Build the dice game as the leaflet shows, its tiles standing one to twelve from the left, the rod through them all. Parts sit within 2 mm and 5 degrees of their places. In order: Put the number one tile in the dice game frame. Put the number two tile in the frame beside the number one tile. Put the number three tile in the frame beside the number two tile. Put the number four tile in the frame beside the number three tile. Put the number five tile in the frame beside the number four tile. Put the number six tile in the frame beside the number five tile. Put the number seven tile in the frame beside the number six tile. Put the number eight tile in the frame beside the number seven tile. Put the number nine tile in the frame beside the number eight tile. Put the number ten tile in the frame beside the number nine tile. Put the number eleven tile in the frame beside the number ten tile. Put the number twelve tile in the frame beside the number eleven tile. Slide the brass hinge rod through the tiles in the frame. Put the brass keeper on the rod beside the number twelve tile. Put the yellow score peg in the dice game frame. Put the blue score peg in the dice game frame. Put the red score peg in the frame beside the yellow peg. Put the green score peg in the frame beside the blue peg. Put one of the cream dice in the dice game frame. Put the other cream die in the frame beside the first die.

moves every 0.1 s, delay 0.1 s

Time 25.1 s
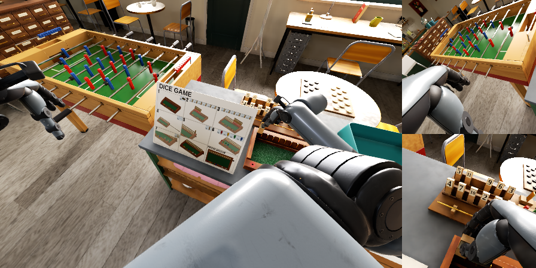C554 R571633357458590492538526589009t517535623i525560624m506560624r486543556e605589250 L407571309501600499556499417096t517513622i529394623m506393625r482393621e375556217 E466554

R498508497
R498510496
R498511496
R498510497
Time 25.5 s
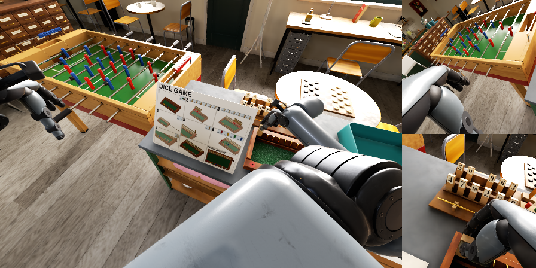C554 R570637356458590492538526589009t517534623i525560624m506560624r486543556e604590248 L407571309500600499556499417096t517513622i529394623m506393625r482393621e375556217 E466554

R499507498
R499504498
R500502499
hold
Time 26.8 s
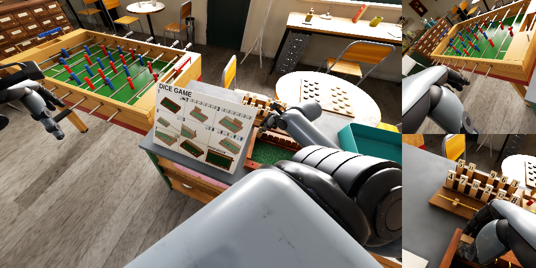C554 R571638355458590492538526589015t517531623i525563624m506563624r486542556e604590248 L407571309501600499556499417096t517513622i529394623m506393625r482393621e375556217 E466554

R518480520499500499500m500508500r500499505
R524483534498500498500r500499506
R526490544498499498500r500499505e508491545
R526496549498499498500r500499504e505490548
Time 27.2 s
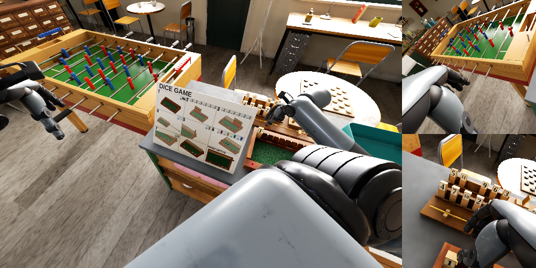C554 R580630366460591490539527588033t517522623i526571624m506572624r487541563e607587262 L407571309501600499556499417096t517513622i529394623m506393625r482393621e375556217 E466554

R525499549498499497500
R524500548498499497500r500500501
R522503546498499497500r500500501
R519507542499500497500
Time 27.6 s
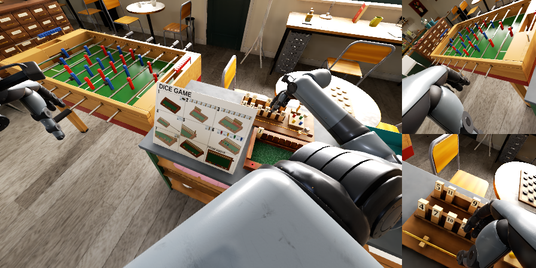C554 R591630387463592486538529588033t517522623i526572624m506572624r487540566e606583284 L407571309500600499556499417096t517513622i529394623m506393625r482393621e375556217 E466554

R510513527500500497500
R501517511
R498513501
hold
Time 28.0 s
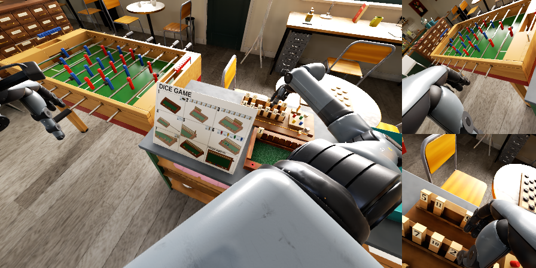C554 R594636397465592484538529588033t517522623i526572624m506572624r487540567e603583291 L407571309500600499556499417096t517513622i529394623m506393625r482393621e375556216 E466554

hold
hold
R497506499t500501500i500499500m500498500
R494512497499500500500t500504500i500497500m500496500
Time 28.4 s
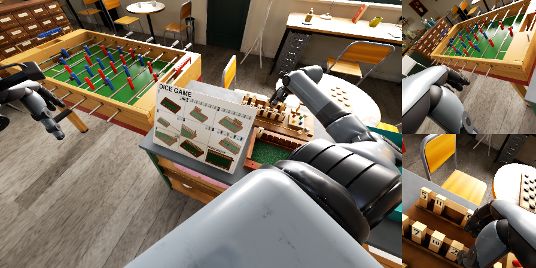C554 R594636397466593485539528588033t517522623i526572624m506572624r487540567e603584291 L407571309500600499556499417096t517513622i529394623m506393625r482393621e375556217 E466554

R493514497m500496500
R493513497i500497500m500496500
R495509497t500503500i500497500m500495500
R497506498500500501500
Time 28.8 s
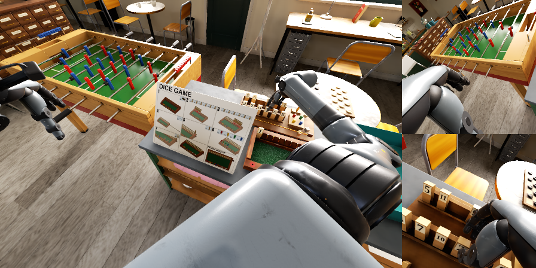C554 R591642395466593484539529588025t517526623i525568624m506567624r487540567e602586290 L407571309500600499556499417096t517513622i529394623m506393625r482393621e375556217 E466554

Rt500503500i500497500m500495500
Rt500503500m500495500
Ri500497500m500495500
Rt500503500i500497500m500495500
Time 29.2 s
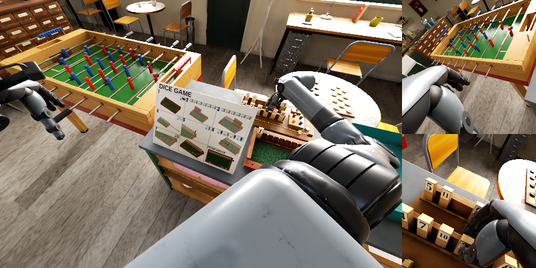C554 R591643395465592484538530588017t517529623i525565624m506561624r487540567e602587290 L407571309500600499556499417096t517513622i529394623m506393625r482393621e375556217 E466554

Rt500503500m500497500
Rt500501500i500497500m500499500
Rt500498501i500497501
Rt500498500
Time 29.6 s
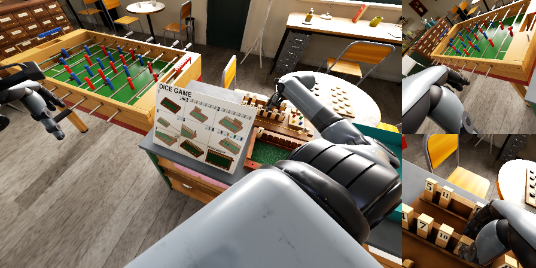C554 R591643395465592484538530588014t517530623i525562624m506559625r487540567e602586290 L407571309500600499556499417096t517513622i529394623m506393625r482393621e375556217 E466554

Ri500496500
Rt500509498i500497499m500496499r500500499
Rt501516496i500495498m500493497r500500497
Rt502520494i500493497m500490496
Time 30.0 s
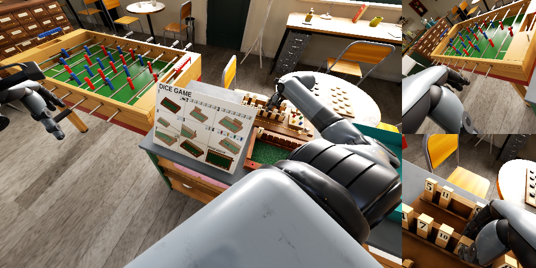C554 R591643395465592484538530588011t517531623i525558624m506558625r487540566e602586290 L407571309500600499556499417096t517513622i529394623m506393625r482393621e375556217 E466554

R500498501m500490495r500500497
R501489504i499492497r500500497
R502478507m500490495r500500497
R504464507r500500497
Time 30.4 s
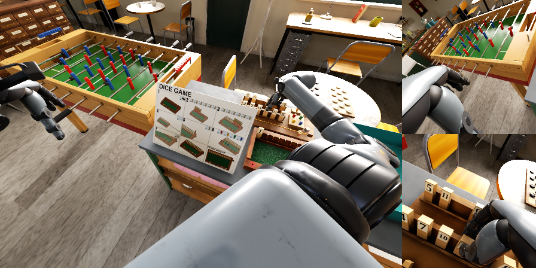C554 R591640396465592484538530588009t517533623i525558624m506557625r487540562e602585291 L407571309500600499556499417096t517513622i529394623m506393625r482393621e375556217 E466554

R503457501500501501500e508483500
R498466481501501503500r500501497
R492481459502501504500
R490490448502501504500
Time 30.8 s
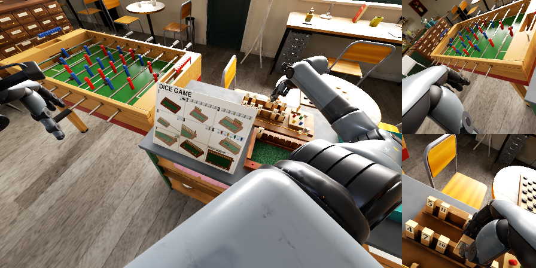C554 R591625392462592486539529587009t517533623i525558624m506557625r487541559e607582282 L407571309501600499556499417096t517513622i529394623m506393625r482393621e376556216 E466554

R489494445502502505500r500501499
R488497446502502505500
R487499447502501505500
R487504452501501505500
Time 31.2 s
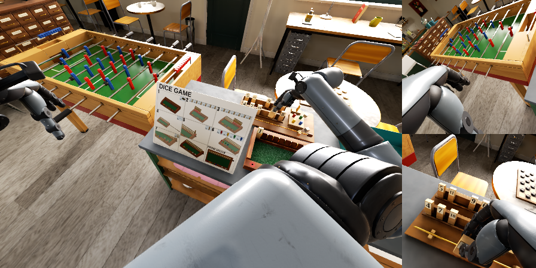C554 R586623372457590490539528588009t517533623i525558624m506557625r487542557e608586264 L407571309501600499556499417096t517513622i529394623m506393625r482393621e375556217 E466554

R488511459501501504500
R491517476
R494519493
R497512501499499501500
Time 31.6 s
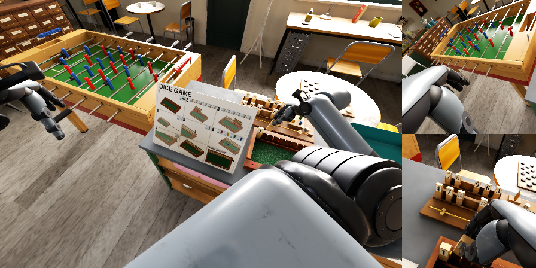C554 R581628355452588493539528588009t517533623i525558624m506557625r487542557e604589246 L407571309501600499556499417096t517513622i529394623m506393625r482393621e375556217 E466554

hold
R500500500
hold
hold
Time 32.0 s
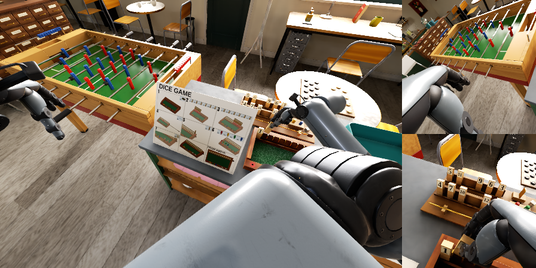C554 R580630355452587492538529588009t517533623i525558624m506557625r487542557e603590246 L407571309500600499556499417096t517513622i529394623m506393625r482393621e375556217 E466554

hold
R499503501500497501500
R498506501500495502500
R499506500500496502500e501498501
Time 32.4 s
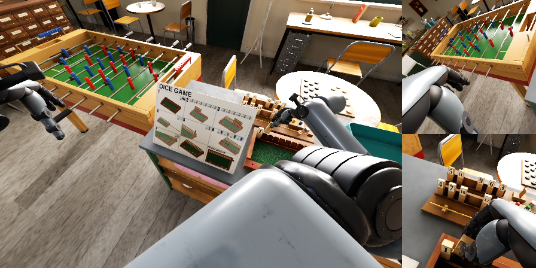C554 R580631355451587491535529589009t517533623i525558624m506557625r487542557e604590247 L407571309501600499556499417096t517513622i529394623m506393625r482393621e375556217 E466554

R499505498e501498499
R501503498500500499500
R502501499500500498500
R499500500498498495500
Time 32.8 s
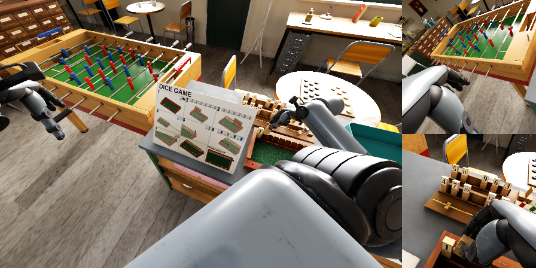C554 R580632355451586489533530590009t517533623i525558624m506557625r487542557e604589247 L407571309500600499556499417096t517513622i529394623m506393625r482393621e375556217 E466554

R495500502496496491500
R493501502496496490500
R493503501497497492500
R496505499498498496500
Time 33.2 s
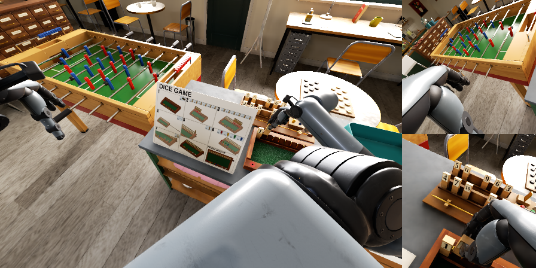C554 R578633355462591483532530590009t517533623i525558624m506557625r487542557e606586251 L407571309500600499556499417096t517513622i529394623m506393625r482393621e375556217 E466554

R497508498
R498510497
R498512496
R498510496
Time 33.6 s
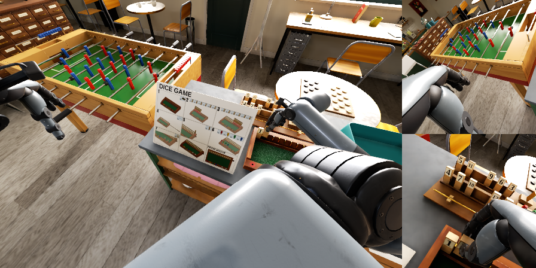C554 R577637354464592481532530590009t517533623i525558624m506557624r487542557e606587251 L407571309500600499556499417096t517513622i529394623m506393625r482393621e375556217 E466554

R498507497
R499504499
hold
hold
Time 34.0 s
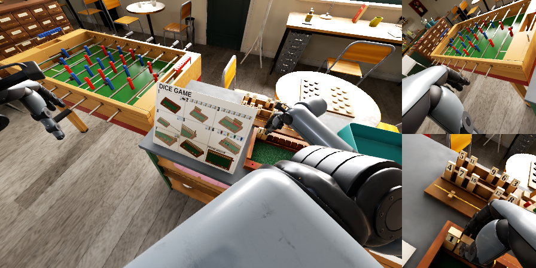C554 R576640353464592482532530590009t517533623i525558624m506557624r487542557e605588250 L407571309500600499556499417096t517513622i529394623m506393625r482393621e375556217 E466554

hold
R500499500t500508498i500496499m500495498
Rt501500500i500499500m500499500
R500499500t500499500i500501500m500501500
R500499500t500499500i500502500m500502500
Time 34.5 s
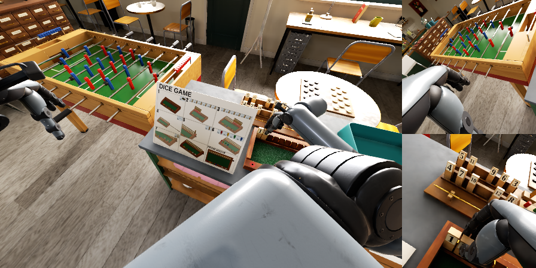C554 R576640353464592482532530590011t517531623i525559625m506558625r487542557e605588250 L407571309500600499556499417096t517513622i529394623m506393625r482393621e375556217 E466554

R500498500t500499500i500502500m500503500
R502497501t500498500i500503500m500503500
R505490503t500492500i501509500m500511500r500499503
R510482508500500499500t500491500i501510500m500511500r500499505
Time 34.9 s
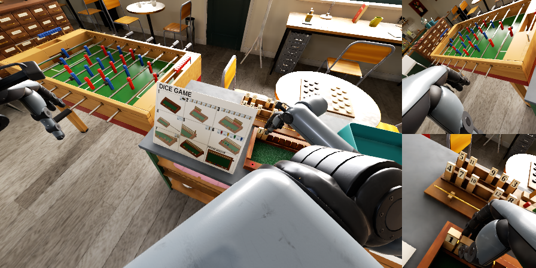C554 R577638354464592482532530590016t517529623i525562624m506561625r487542557e606587251 L407571309501600499556499417096t517513622i529394623m506393625r482393621e375556217 E466554

R519480518t500494500i501508500m500509500r500498506
R526483529500501499500r500499506
R530490537499501498500
R532497541499501498500i500501500r500500503e504491538
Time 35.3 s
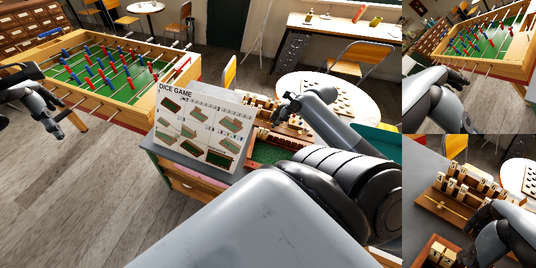C554 R586631363466592482533530590033t517522623i526571624m506572625r487540565e608585262 L407571309501600499556499417096t517513622i529394623m506393625r482393621e375556217 E466554

R533499541500501498500
R532499541500501497500
R532500541500501497500
R532500541
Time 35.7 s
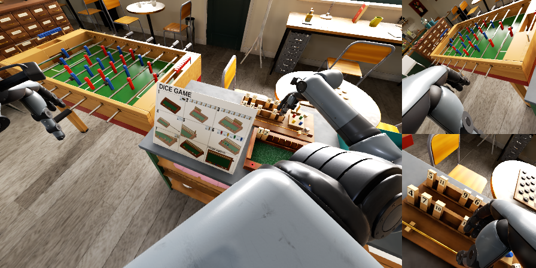C554 R600630381468593480535530589034t517521623i526572625m506572625r487540567e608581280 L407571309500600499556499417096t517513622i529394623m506393625r482393621e375556217 E466554

R532501541500501497500
R531502541
R529505539501501497500
R525509534501502497500
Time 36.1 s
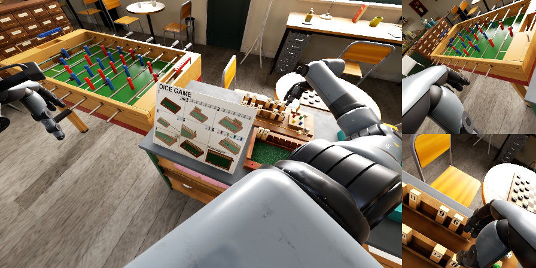C554 R615631399470593480536530588034t517521623i526572625m506572625r487540567e600577301 L407571309500600499556499417096t517513622i529394623m506393625r482393621e375556217 E466554

R514514521
R504517508500500498500
R500513500500500498500
hold
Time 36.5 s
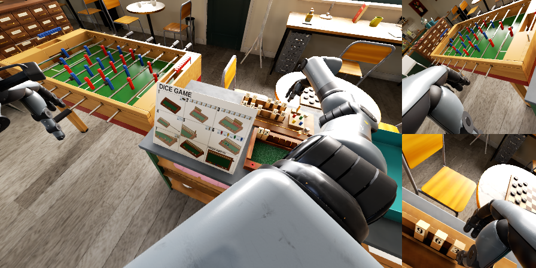C554 R620636407472594480538530588034t517521623i526572625m506572625r487540567e594577310 L407571309500600499556499417096t517513622i529394623m506393625r482393621e375556216 E466554

hold
hold
R498506500t500503500i500498500m500497500
R496511498t500505500i500496500m500494500
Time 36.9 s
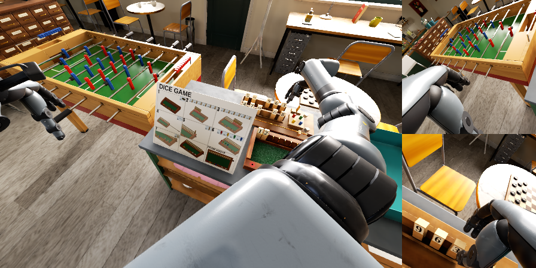C554 R620637407473594481539529588034t517522623i526572625m506572625r487540567e594578310 L407571309500600499556499417096t517513622i529394623m506393625r482393621e375556217 E466554

R496513497i500496500
R496512497t500504500i500496500m500494500
R497509498t500504500i500496500m500494500
R498506499i500496500m500494500
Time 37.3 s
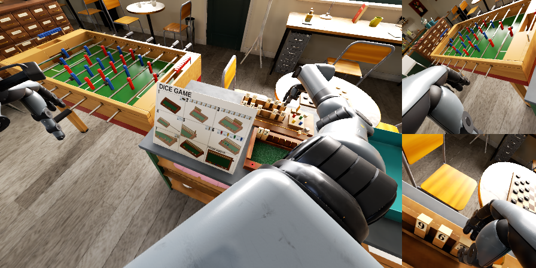C554 R618642406473594481539529588023t517527623i525567625m506565625r487540567e594580308 L407571309500600499556499417096t517513622i529394623m506393625r482393621e375556217 E466554

Rt500504500i500495500m500494500
Rt500504500i500495500m500495500
Rt499504500i500495500
Rt500499500i500495500m500499499
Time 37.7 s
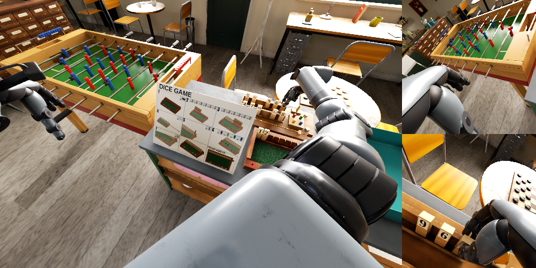C554 R618643406473594481539529588013t517531624i525561625m506559625r487540567e594581308 L407571309501600499556499417096t517513622i529394623m506393625r482393621e375556217 E466554

Rt500504499i500499499m500496498
Rt501511497i500497499m500493497r500500498
Rt502519494i500495498m500491496r500500497
Ri500494498m500491496r500500497
